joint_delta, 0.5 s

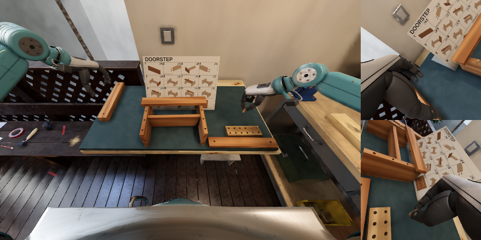R joints 77 65 -77 96 98 -54 -25, 499 -299 189, 0 0 -100, 64 77 0, 0, tips 15 37 124, 16 55 126, 6 44 64. L joints 65 59 -43 98 70 -77 12, 535 332 277, 0 0 -100, -95 32 0, 72, tips 15 -3 124, 21 -90 125, 4 -90 125. Torso joints 407. Base. Head 0 52. Camera 114 0 582, 62 0 -78, 0 -100 0

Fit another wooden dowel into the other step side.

R552329458484382502695500t501507498i501493498m500500500 L499500500500500501500499t500500500i500500500m500501500 B500500500 E500499
